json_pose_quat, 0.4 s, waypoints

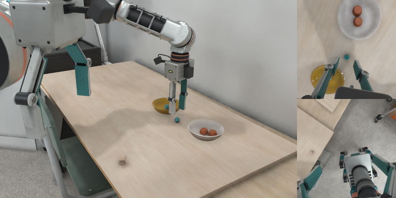R 412 78 316, 0 0 -100, 0 -100 0, 144. L 537 643 81, 0 0 -100, -50 -86 0, 46. Camera 638 -290 521, -20 89 -40, 97 22 1
{"right": {"position": [0.412, 0.078, 0.316], "rotation": [0.000, -1.000, 0.000, 0.001], "gripper": 0.144}, "left": {"position": [0.537, 0.643, 0.081], "rotation": [0.000, 0.966, -0.260, 0.001], "gripper": 0.046}}

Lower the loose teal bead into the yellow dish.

{"left": {"position": [0.537, 0.643, 0.041], "rotation": [0.000, 0.966, -0.260, 0.000]}}
